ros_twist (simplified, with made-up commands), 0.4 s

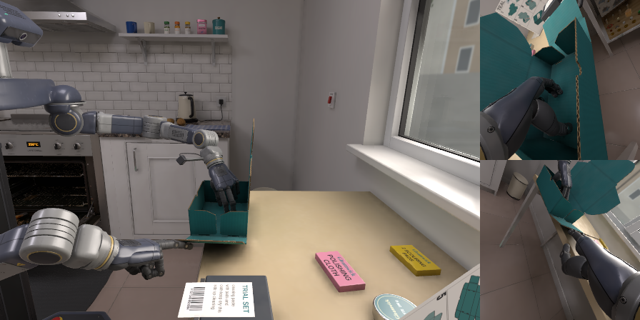R 492 -305 822, 21 11 -97, 66 72 23, 51, tips 28 83 88, 27 144 97, 4 155 100, -10 37 59, -21 37 55. L 639 38 838, 17 6 -98, -41 91 -2, 67, tips 14 -6 124, 24 -87 125, 7 -89 125, -9 -40 64, -21 -39 58. Base. Camera 662 -822 1231, 3 96 -26, 100 -3 1

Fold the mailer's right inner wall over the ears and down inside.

right_twist: {linear: {x: 0.030, y: 0.012, z: 0.085}, angular: {x: -0.19, y: -0.05, z: 0.14}}
right_gripper: {position: 0.049}
right_thumb: {thumb_x: 0.000, thumb_y: 0.000, thumb_z: 0.000}
right_index: {index_x: 0.000, index_y: 0.000, index_z: 0.000}
right_middle: {middle_x: 0.002, middle_y: -0.002, middle_z: 0.004}
right_ring: {ring_x: 0.000, ring_y: 0.000, ring_z: 0.000}
right_little: {little_x: 0.000, little_y: 0.000, little_z: 0.000}
left_twist: {linear: {x: 0.000, y: 0.000, z: 0.000}, angular: {x: 0.00, y: 0.00, z: 0.00}}
left_gripper: {position: 0.068}
left_thumb: {thumb_x: 0.000, thumb_y: 0.000, thumb_z: 0.000}
left_index: {index_x: 0.000, index_y: 0.000, index_z: 0.000}
left_middle: {middle_x: 0.000, middle_y: 0.000, middle_z: 0.000}
left_ring: {ring_x: 0.000, ring_y: 0.000, ring_z: 0.000}
left_little: {little_x: 0.000, little_y: 0.000, little_z: 0.000}
cmd_vel: {linear: {x: 0.000, y: 0.000}, angular: {z: 0.000}}
